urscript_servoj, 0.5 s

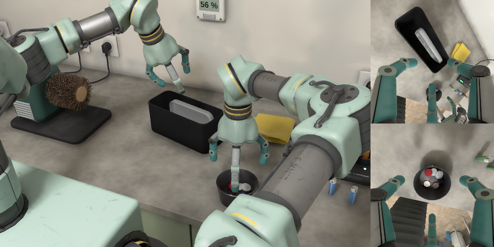R joints 99 19 -105 82 -109 96 -45, 558 -89 99, 0 -1 -100, -24 -97 1, 121, tips 0 -69 147, 59 35 147, -59 34 147. L joints 98 23 -84 62 -122 95 -6, 703 140 220, 35 -16 -92, 88 -27 38, 70, tips 0 43 147, 37 -21 147, -37 -22 147. Torso joints 389. Camera -161 -340 725, 74 39 -55, 44 -90 -6
servoj([1.7356, 0.3397, -1.8358, 1.4289, -1.8943, 1.6693, -0.7789]) # right
rq_move(37) # right
set_thumb([0.000, -0.069, 0.147]) # right
set_index([0.059, 0.035, 0.147]) # right
set_middle([-0.059, 0.034, 0.147]) # right
servoj([1.7138, 0.3931, -1.4729, 1.0786, -2.1292, 1.6528, -0.1120]) # left
rq_move(130) # left
set_thumb([0.000, 0.043, 0.147]) # left
set_index([0.037, -0.021, 0.147]) # left
set_middle([-0.037, -0.022, 0.147]) # left
set_torso([0.389])

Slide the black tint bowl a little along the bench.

servoj([1.6361, 0.3424, -1.8486, 1.4292, -1.9440, 1.5749, -0.7181]) # right
rq_move(44) # right
set_thumb([0.000, -0.064, 0.147]) # right
set_index([0.057, 0.033, 0.147]) # right
set_middle([-0.056, 0.032, 0.147]) # right
servoj([1.7135, 0.3933, -1.4728, 1.0799, -2.1293, 1.6527, -0.1113]) # left
rq_move(129) # left
set_index([0.037, -0.022, 0.147]) # left
